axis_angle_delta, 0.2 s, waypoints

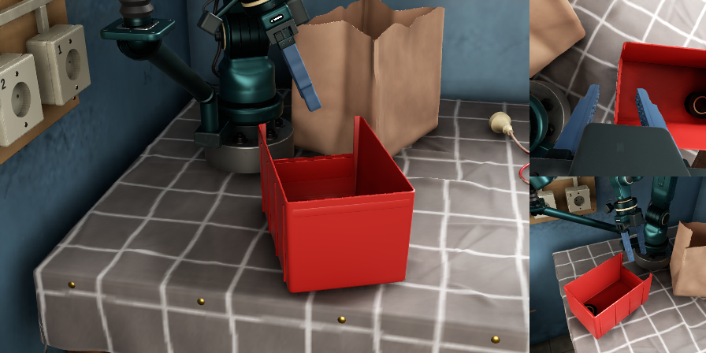R 124 -131 881, 36 12 -92, 38 -93 2, 44. Camera 305 -1090 1241, -22 87 -45, 97 24 -2

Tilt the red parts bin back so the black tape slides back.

done
